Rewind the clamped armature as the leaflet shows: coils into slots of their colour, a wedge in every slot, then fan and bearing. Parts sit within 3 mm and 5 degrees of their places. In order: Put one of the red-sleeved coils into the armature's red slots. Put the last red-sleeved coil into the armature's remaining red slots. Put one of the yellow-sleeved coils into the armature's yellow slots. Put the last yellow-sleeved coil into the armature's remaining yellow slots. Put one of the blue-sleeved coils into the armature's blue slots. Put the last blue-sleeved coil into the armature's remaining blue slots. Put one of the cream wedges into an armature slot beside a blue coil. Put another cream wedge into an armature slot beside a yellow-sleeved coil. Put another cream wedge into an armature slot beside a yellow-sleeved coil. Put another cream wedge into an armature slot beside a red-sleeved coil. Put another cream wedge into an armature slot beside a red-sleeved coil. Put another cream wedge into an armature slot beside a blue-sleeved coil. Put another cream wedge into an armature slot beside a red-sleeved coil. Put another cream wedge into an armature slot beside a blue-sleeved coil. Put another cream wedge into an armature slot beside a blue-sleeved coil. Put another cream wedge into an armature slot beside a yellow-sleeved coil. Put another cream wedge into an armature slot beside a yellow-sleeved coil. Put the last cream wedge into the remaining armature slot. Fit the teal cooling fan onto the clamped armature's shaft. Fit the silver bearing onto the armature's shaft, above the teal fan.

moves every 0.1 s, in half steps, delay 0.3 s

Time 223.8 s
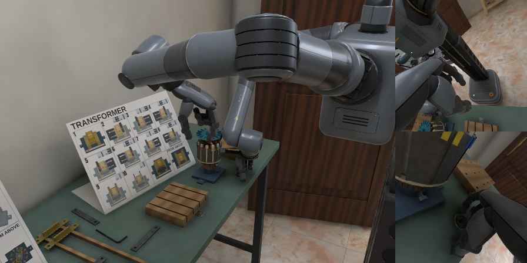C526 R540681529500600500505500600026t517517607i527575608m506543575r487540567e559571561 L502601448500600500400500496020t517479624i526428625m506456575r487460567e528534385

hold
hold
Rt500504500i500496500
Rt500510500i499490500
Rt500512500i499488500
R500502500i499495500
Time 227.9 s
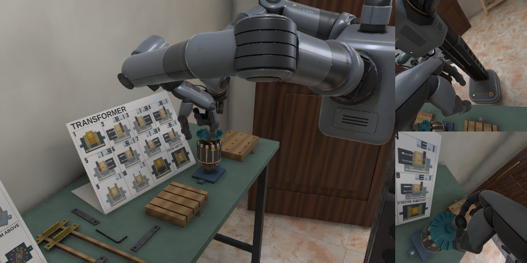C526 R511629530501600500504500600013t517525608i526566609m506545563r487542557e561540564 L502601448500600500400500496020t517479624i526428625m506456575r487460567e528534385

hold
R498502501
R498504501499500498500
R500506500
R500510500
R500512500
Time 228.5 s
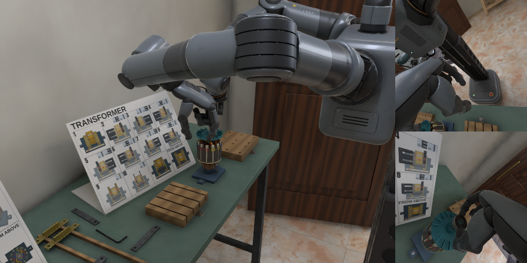C526 R511630530501600500504500600013t517525608i526566609m506545563r487542557e561541564 L502601448500600500400500496020t517479624i526428625m506456575r487460567e528534385

R502510499
R502510499
R500512500
R500512500
R499510498
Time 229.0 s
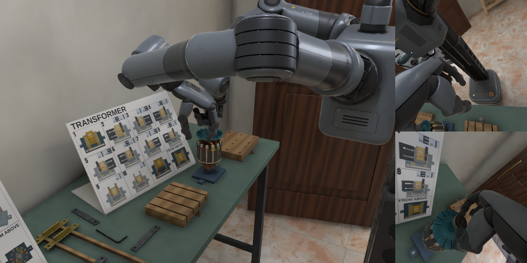C526 R511632530502600500504500600013t517525608i526566609m506545563r487542557e560543563 L502601448500600500400501496020t517479624i526428625m506456575r487460567e528534385

R499510498
R500510500
R500508500
hold
hold
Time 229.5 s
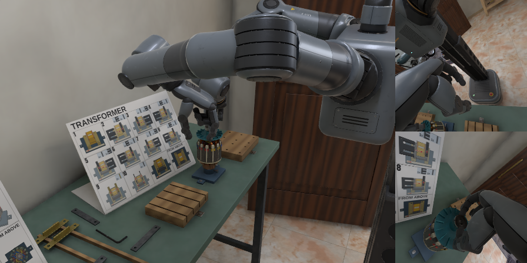C526 R511635530502600500504500600013t517525608i526566610m506545563r487542557e560544563 L502601448500600500400500496020t517479624i526428625m506456575r487460567e528534385

Rt501503499i499492496r500501499
Rt501502499i500496498
R497498499t500499500i500500501r500499500
Ri500501500r500499501
Rt500498500i500502500
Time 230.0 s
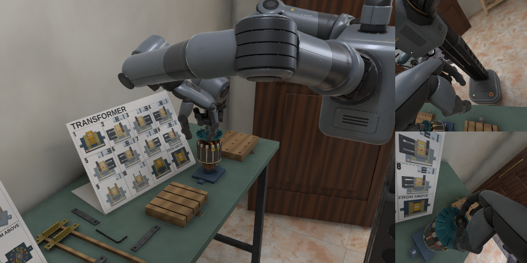C526 R511636530501600500504500600013t517525608i526566609m506545563r486543557e560545563 L502601448500600500400500496020t517479624i526428625m506456575r487460567e528534385

R500500500t500497500i500502499
R500498500t500496500i500503500
R503486501t500491501i501509499m500499505r500499504
R504468499t500488507i501513505m500500506r500499505
R509442495t500487510i501514509m500501507r500499506
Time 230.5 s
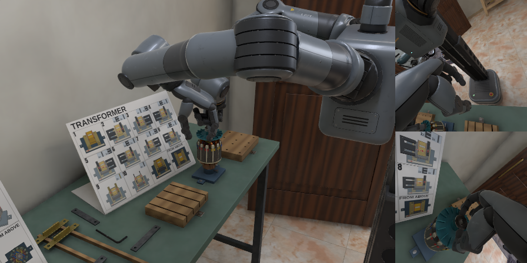C526 R511636530501600500504500600018t516522608i526569610m506545563r487542557e560545562 L502601448500600500400501496020t517479624i526428625m506456575r487460567e528534385

R518420490t501493507m500500506r500499505
R542422479m500499505r500500504
R565436467t500499501i500500501
R577452459
R581466456e511468495
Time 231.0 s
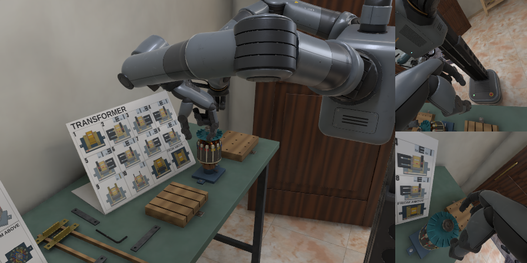C526 R514621528501600500504500600041t517507617i527586618m506544572r487540565e562538564 L502601448501600500400501496020t517479624i526428625m506456575r487460567e528534385

R575472460499500498500e511456482
R567478465e509460481
R549486474e505478488
R529492487
R513496496
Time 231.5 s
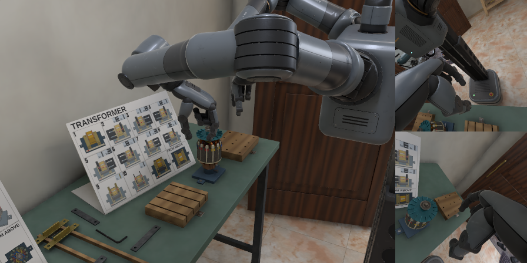C526 R534610518501600500503500600041t517507618i527585619m506543574r487541566e567527564 L502601448501600500400501496020t517479624i526428625m506456575r487460567e528535385

hold
hold
hold
hold
hold
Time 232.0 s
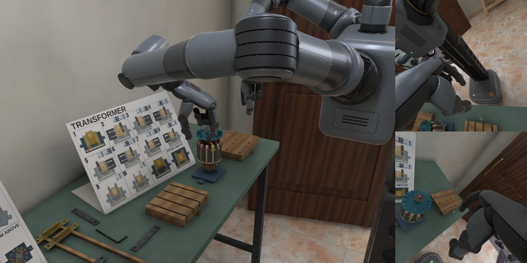C526 R540608515502600500504500600041t517507618i527585619m506543574r487541566e568524562 L502601448501600500400501496020t517479624i526428625m506456575r487460567e528534385

hold
hold
hold
hold
hold
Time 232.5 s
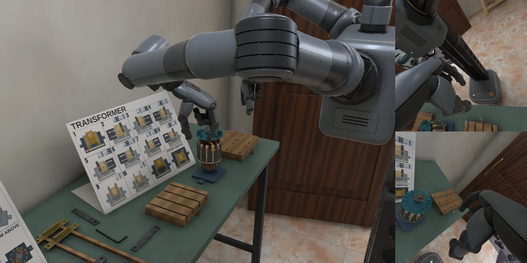C526 R540608515502600500504500600041t517507618i527585619m506543574r487541566e568524562 L502601448500600500400500496020t517479624i526428625m506456575r487460567e528534385

hold
R500500500
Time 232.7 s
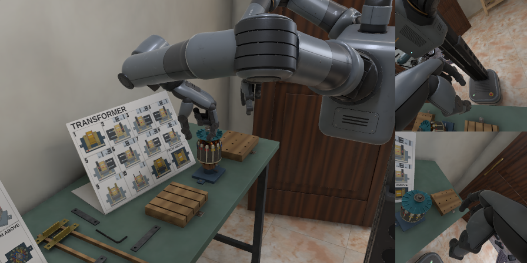C526 R540609515502600500504500600041t517507618i527585619m506543574r487541566e568524562 L502601448500600500400500496020t517479624i526428625m506456575r487460567e528534385

done
